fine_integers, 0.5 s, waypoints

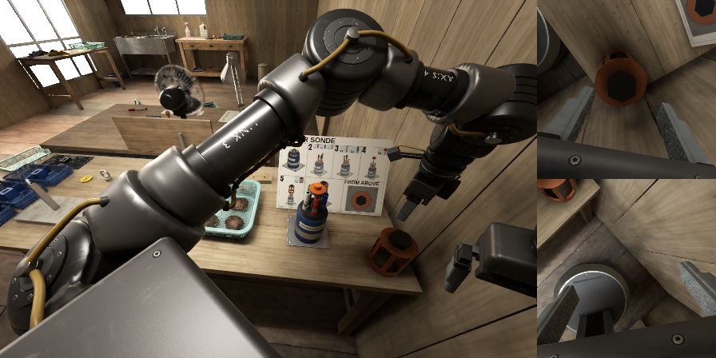R 369 -126 359, 19 -23 -95, 6 -97 25, 110. L 592 -5 259, 9 0 -100, 98 -16 9, 70. Head 40 41. Camera 115 54 632, 58 49 -65, 64 -76 0
36941,-12569,35907,28836,1274,2715,11000,59214,-469,25861,23456,20011,1099,6952,7004,7115

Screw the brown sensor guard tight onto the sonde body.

36917,-12536,35916,28838,1268,2713,11000,59579,-3240,17148,21157,23200,86,6952,7004,7115
